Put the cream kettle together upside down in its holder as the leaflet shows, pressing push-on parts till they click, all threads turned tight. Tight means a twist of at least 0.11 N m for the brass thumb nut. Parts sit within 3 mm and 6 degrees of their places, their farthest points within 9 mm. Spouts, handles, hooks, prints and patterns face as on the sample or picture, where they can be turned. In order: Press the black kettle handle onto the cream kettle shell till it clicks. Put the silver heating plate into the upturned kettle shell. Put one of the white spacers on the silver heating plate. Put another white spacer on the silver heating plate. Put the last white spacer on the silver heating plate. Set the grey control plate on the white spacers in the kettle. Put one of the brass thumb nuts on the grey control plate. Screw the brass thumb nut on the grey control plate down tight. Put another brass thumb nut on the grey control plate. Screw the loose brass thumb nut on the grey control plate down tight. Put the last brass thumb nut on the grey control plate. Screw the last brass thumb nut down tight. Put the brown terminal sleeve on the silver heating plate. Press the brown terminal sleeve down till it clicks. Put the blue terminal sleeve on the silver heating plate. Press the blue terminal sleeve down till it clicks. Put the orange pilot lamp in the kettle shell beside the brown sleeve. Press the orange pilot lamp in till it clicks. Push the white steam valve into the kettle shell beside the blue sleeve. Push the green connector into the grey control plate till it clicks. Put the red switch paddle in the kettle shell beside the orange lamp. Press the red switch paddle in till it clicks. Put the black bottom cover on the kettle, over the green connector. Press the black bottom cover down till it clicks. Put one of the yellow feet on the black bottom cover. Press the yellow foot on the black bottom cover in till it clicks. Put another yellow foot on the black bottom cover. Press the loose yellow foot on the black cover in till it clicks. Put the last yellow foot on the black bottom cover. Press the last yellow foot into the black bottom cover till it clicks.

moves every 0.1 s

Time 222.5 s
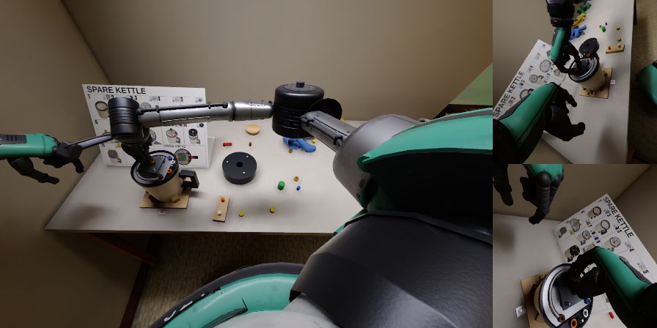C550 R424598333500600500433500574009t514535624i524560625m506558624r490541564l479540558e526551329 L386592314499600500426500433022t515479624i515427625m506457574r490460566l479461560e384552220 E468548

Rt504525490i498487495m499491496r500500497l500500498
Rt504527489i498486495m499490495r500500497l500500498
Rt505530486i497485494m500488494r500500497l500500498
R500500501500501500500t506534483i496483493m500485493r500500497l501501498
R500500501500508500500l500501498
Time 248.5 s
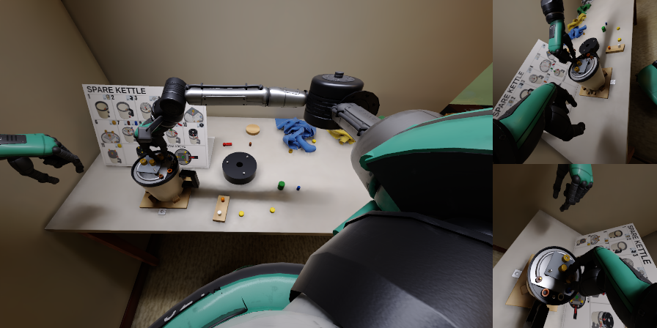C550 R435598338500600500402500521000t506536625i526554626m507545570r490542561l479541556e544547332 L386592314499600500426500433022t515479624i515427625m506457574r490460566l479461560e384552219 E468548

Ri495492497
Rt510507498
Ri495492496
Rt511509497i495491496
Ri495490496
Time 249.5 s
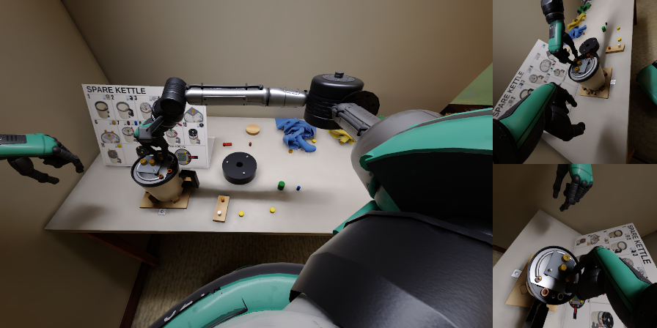C550 R435598338500600500402500521008t516529625i516560626m507545570r490542561l479541556e544547332 L386592314499600500426500433022t515479624i515427625m506457574r490460566l479461560e384552219 E468548

Rt498497499i503503499
Rt492500500i508500500
Rt487504500i511497500
Rt488506500i511494500
Rt495507499i505493499
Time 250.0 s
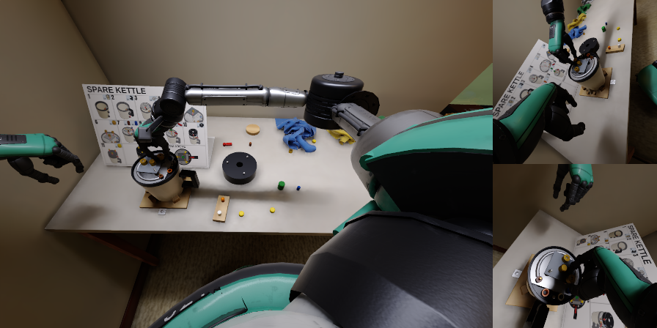C550 R435598338500600500402500521007t505530625i527559626m507545570r490542561l479541556e544547332 L386592314499600500426500433022t515479624i515427625m506457574r490460566l479461560e384552219 E468548

Rt503509499i498491498
Rt508511499i494489497
Rt510508500i494491498
hold
Rt510507499
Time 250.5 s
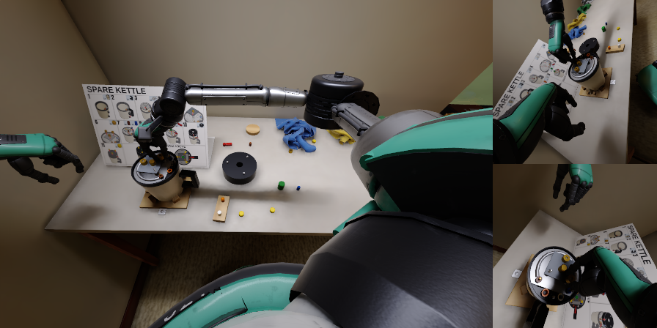C550 R435598338500600500402499521000t506535625i526555627m507545570r490542561l479541556e544547332 L386592314499600500426500433022t515479624i515427625m506457574r490460566l479461560e384552219 E468548

Rt510507498i496491496
Rt510508497i495491496
Rt510509497i495491496
Rt509510497i495490496
Rt509511497i496489496
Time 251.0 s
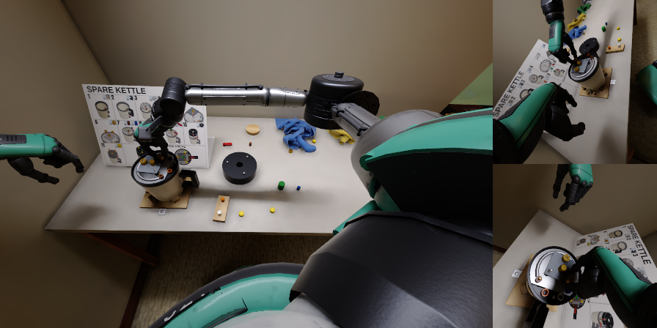C550 R435598338500600500402500521004t512532625i521557627m507545570r490542561l479541556e544547332 L386592314499600500426500433022t515479624i515427625m506457574r490460566l479461560e384552219 E468548

Rt508512496
Rt503500499i497500499
Rt502498499i498503499
Rt502496500i499505500
Rt499497500i501504500
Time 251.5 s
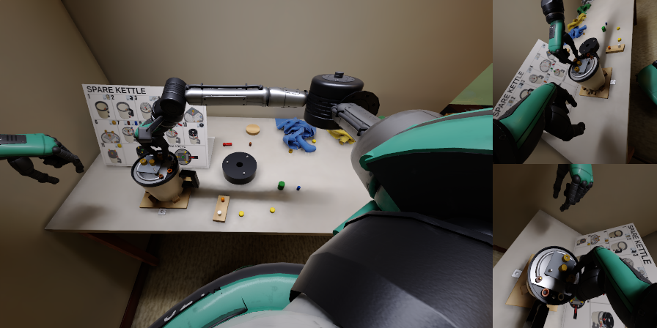C550 R435598338500600500402500521009t517529624i515560626m507545570r490542561l479541556e544547332 L386592314499600500426500433022t515479624i515427625m506457574r490460566l479461560e384552219 E468548

Rt494498500i506502500
Rt489502500i511498500
Rt487505500i512495500
Rt492507500i508493500
Rt499509499i500492499
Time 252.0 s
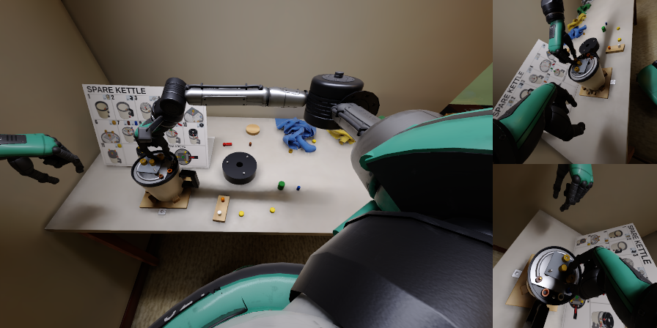C550 R435598338500600500402500521006t504531625i529558626m507545570r490542561l479541556e544547332 L386592314499600500426500433022t515479624i515427625m506457574r490460566l479461560e384552219 E468548

Rt506511499i495489498
Rt509511498i494488496
Rt509506499i495492497
Rt509506499
Rt509506499i495492497
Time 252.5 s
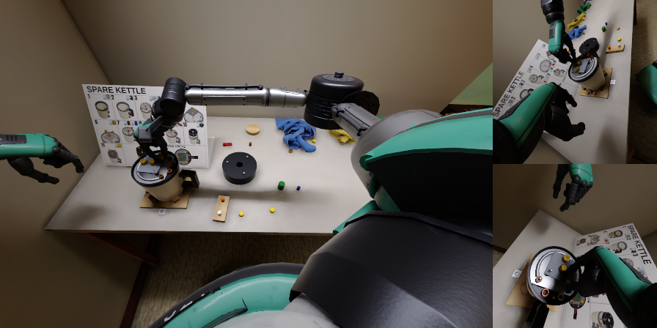C550 R435598338500600500402500521000t507535625i525554626m507545570r490542561l479541556e544547332 L386592314499600500426500433022t515479624i515427625m506457574r490460566l479461560e384552219 E468548

Rt510507498i495492496
Rt510508497
Rt510509497i495491496
Rt510510497i496490496
Ri497489496
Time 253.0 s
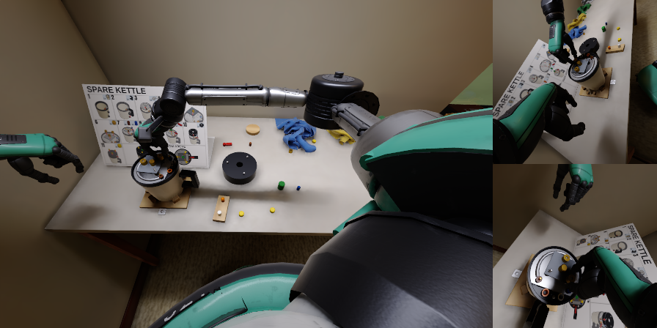C550 R435598338500600500402500521005t512531625i519557626m507545570r490542561l479541556e544547332 L386592314499600500426500433022t515479624i515427625m506457574r490460566l479461560e384552219 E468548

Rt508512496
Rt504499500i498502500
Rt503496500i498504500
Ri499505500
Rt497498500i504503500
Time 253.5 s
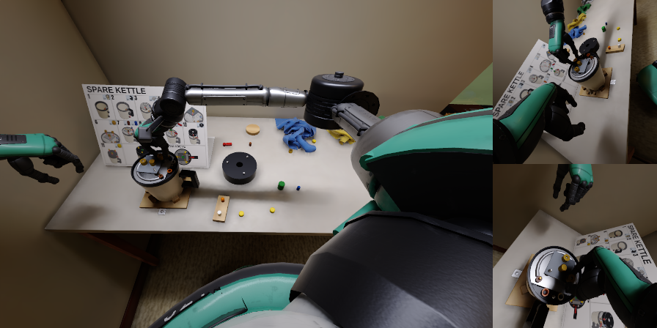C550 R435598338500600500402500521010t517528625i515561626m507545570r490542561l479541556e544547332 L386592314499600500426500433022t515479624i515427625m506457574r490460566l479461560e384552219 E468548

Rt490501500i509500500
Rt487504500i512496500
Rt489506500i510494500
Rt497508499i504493499
Rt504510499i497490498
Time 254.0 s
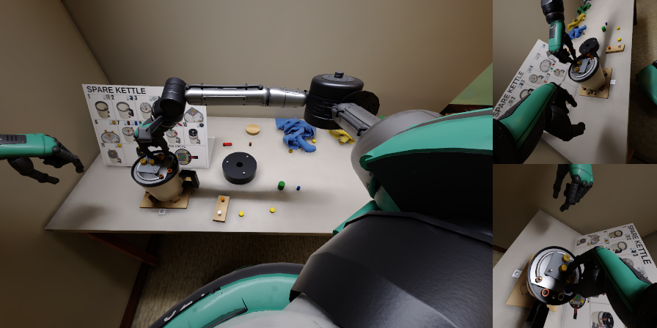C550 R435598338500600500402500521004t504532625i529557626m507545570r490542561l479541556e544547332 L386592314499600500426500433022t515479624i515427625m506457574r490460566l479461560e384552219 E468548

Rt509512498i494488497
R500500500t510507499i495491497
Ri495492497
Rt509507498
Rt509508498i495492496
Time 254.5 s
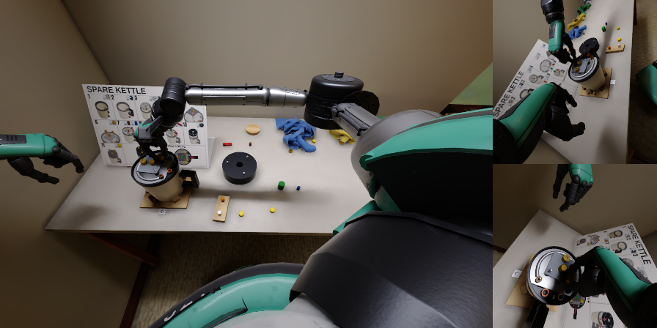C550 R435598338500600500402499521000t507534625i525555626m507545570r490542561l479541556e544547332 L386592314499600500426500433022t515479624i515427625m506457574r490460566l479461560e384552219 E468548

Rt510508497i495492496
Rt511509497i495491496
Ri495490496
Rt510511497i496490496
hold
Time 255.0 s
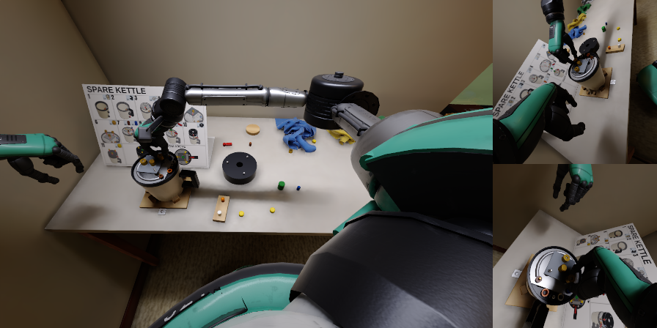C550 R435598338500600500402500521005t513531625i518558626m507545570r490542561l479541556e544547332 L386592314499600500426500433022t515479624i515427625m506457574r490460566l479461560e384552219 E468548

Rt505500500i498501500
Rt503497500i498503500
Rt503496500i499505500
Rt500497500i502503500
Rt493499499i507501500
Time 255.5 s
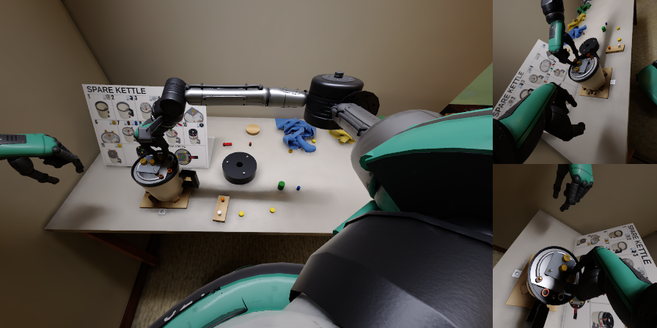C550 R435598338500600500402500521011t517527625i516562626m507545570r490542561l479541556e544547332 L386592314499600500426500433022t515479624i515427625m506457574r490460566l479461560e384552219 E468548

Rt487503500i511497500
Rt487506500i511495500
Rt493507500i506494500
Rt502509499i500492498
Rt508512498i495489497
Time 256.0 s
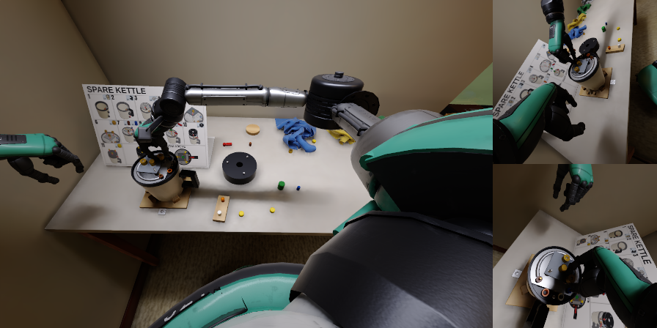C550 R435598338500600500402500521001t504534625i528555626m507545570r490542561l479541556e544547332 L386592314499600500426500433022t515479624i515427625m506457574r490460566l479461560e384552219 E468548

Rt509511498i494488496
Rt509506499i495491497
Rt509506499i495492497
Rt510507498
Rt510508498i495491496
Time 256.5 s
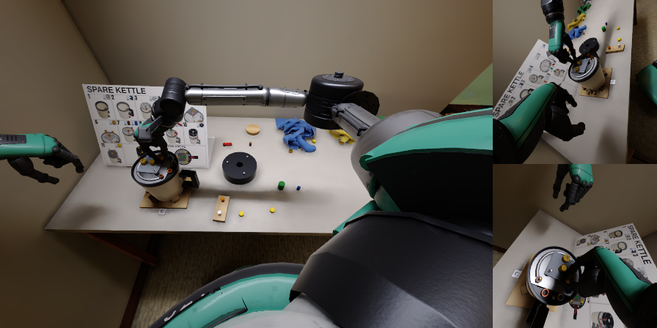C550 R435598338500600500402499521001t508534625i525555626m507545570r490542561l479541556e544547332 L386592314499600500426500433022t515479624i515427625m506457574r490460566l479461560e384552219 E468548

Rt510509497i495491496
Rt510510497i495490496
Ri496490496
Rt508512496i497489496
hold
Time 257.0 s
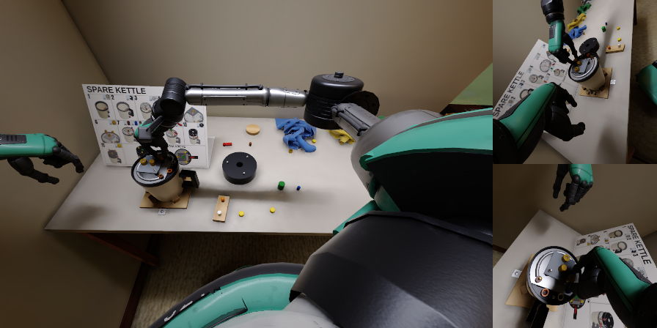C550 R435598338500600500402500521005t515531625i517558626m507545570r490542561l479541556e544547332 L386592314499600500426500433022t515479624i515427625m506457574r490460566l479461560e384552219 E468548

Rt502499500i498502500
Rt501496500i499505500
Rt500496500i501505500
Rt495498500i505503500
Rt490501500i510499500
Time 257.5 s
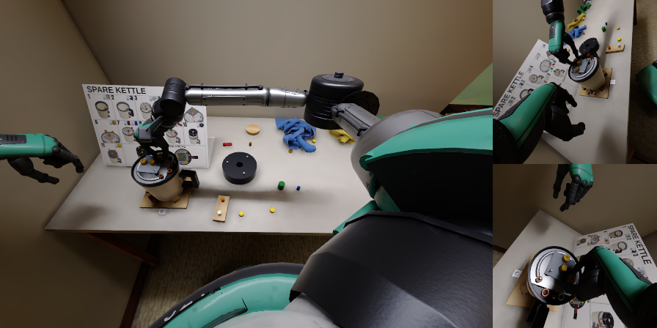C550 R435598338500600500402500521012t516527625i517562626m507545570r490542561l479541556e544547332 L386592314499600500426500433022t515479624i515427625m506457574r490460566l479461560e384552219 E468548

Rt487505500i512495500
Rt491507499i509493499
Rt498508499i502492499
Rt505510499i496490498
Rt508511499i493489497
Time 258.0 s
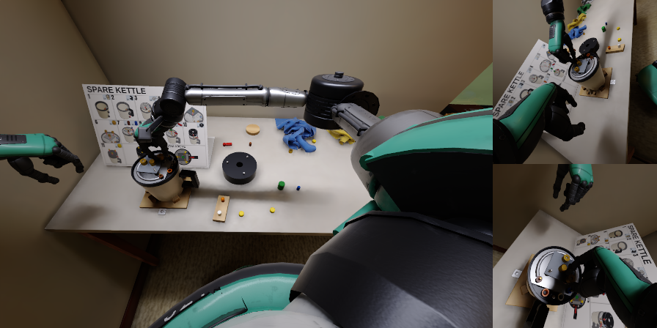C550 R435598338500600500402500521000t505536624i528554626m507545570r490542561l479541556e544547332 L386592314499600500426500433022t515479624i515427625m506457574r490460566l479461560e384552219 E468548

Rt510507499i495492497
hold
Ri496492497
Rt510507498i495492497
Rt510508497i494492496
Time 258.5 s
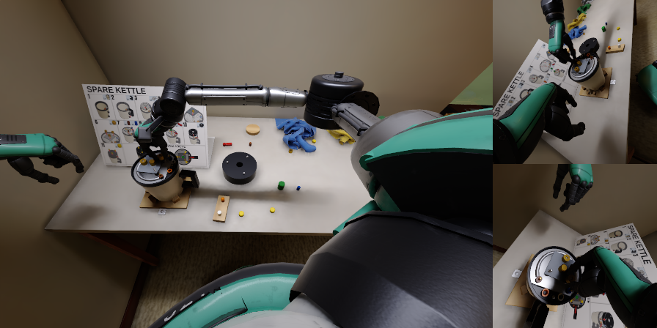C550 R435598338500600500402500521001t508534625i524555626m507545570r490542561l479541556e544547332 L386592314499600500426500433022t515479624i515427625m506457574r490460566l479461560e384552219 E468548

Rt511509497i495491496
Ri496490496
Rt509511496i497489496
Rt508512496
Rt505500500i498501500
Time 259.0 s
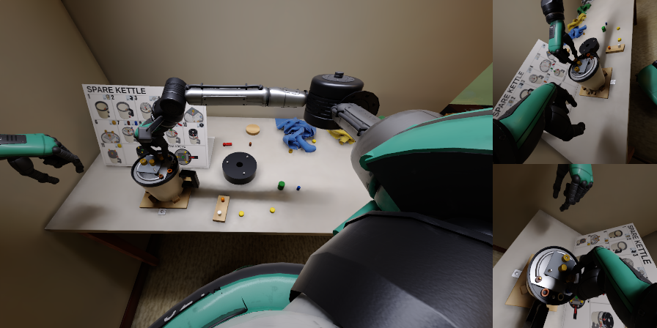C550 R435598338500600500402500521006t515531625i516558626m507545570r490542561l479541556e544547332 L386592314499600500426500433022t515479624i515427625m506457574r490460566l479461560e384552219 E468548

Rt503497500i499504500
Rt502496500i500505500
R500500499t498497500i503503500
Rt491500500i508501500
Rt487504500i512497500
